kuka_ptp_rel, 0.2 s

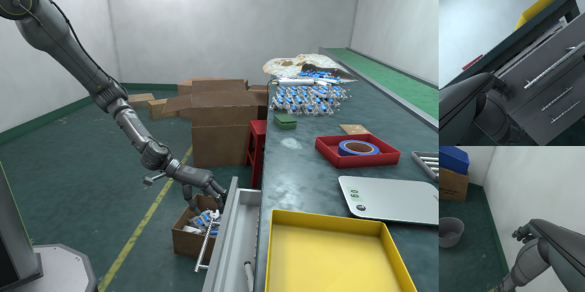R joints 36 15 99 11 -97 12, 728 -265 883, 0 0 -100, 100 0 0, 114, tips 18 -13 147, 25 124 148, 5 125 149, -15 125 145, -33 123 122. L joints -29 33 98 -32 -32 81, 342 633 588, 30 23 -93, -73 -57 -38, 70, tips 18 -11 148, 28 -99 149, 7 -99 149, -12 -48 78, -25 -46 71. Torso joints 691. Camera 969 246 1143, -75 51 -41, 57 82 -1

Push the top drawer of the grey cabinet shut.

L: PTP_REL {A1 4.14, A2 1.21, A3 -6.09, A4 -3.93, A5 2.11, A6 4.96}
L: GRIP(72.5)
